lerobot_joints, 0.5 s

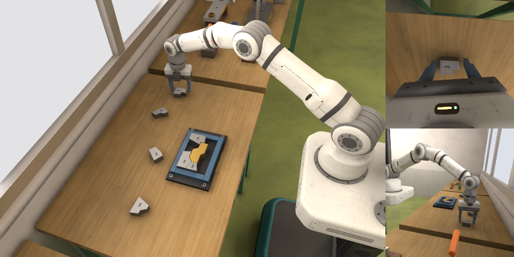R joints 22 61 57 0 62 -119, 722 -261 851, 0 0 -100, -99 -14 0, 68. Torso joints 485. Camera 286 664 1720, 26 -61 -75, -94 -32 -7
{"j1.pos": 21.5, "j2.pos": 60.9, "j3.pos": 57.4, "j4.pos": -0.1, "j5.pos": 61.7, "j6.pos": -119.3, "grip.pos": 61, "t1.pos": 484.6}

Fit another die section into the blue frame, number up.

{"j1.pos": 21.5, "j2.pos": 61.0, "j3.pos": 57.2, "j4.pos": -0.1, "j5.pos": 61.7, "j6.pos": -119.3, "grip.pos": 22, "t1.pos": 484.6}
